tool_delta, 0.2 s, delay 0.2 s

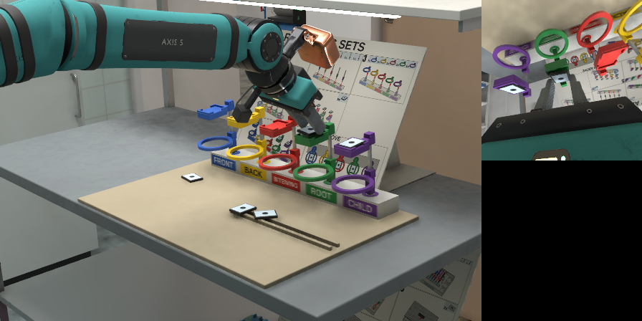R 108 382 1384, 45 74 49, -66 -9 75, 30. Camera 545, -1 31 95, 100 4 0

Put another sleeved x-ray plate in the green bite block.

R502498505506495494490
